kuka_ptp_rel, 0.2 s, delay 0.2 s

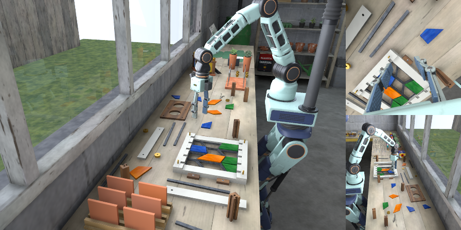R joints -29 26 4 106 -2 49 64, 431 250 145, 0 1 -100, -51 -86 -1, 65. Torso joints 384. Base. Camera 257 1455 708, 23 -87 -43, -97 -26 1

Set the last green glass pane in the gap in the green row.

PTP_REL {A1 4.29, A2 -1.58, A3 -2.78, A4 2.44, A5 1.28, A6 -1.02, A7 -0.66}
